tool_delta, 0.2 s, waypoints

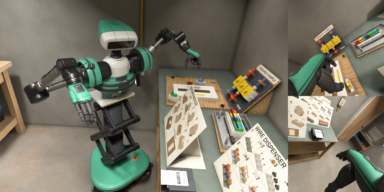R -231 517 753, 0 100 0, 65 0 -76, 96, tips 15 -12 123, 21 106 124, 4 106 125, -13 107 122, -28 104 102. L 335 519 1314, 0 100 -1, -100 0 -1, 37, tips 15 -11 125, 15 -82 126, 7 -44 74, -10 -40 66, -22 -39 59. Base. Camera 826, 1 49 87, 100 -3 0

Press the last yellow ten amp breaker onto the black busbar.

R500500500500500500500 L500500500500500499501t500500500m500500500r500500500l500500500 B500500540
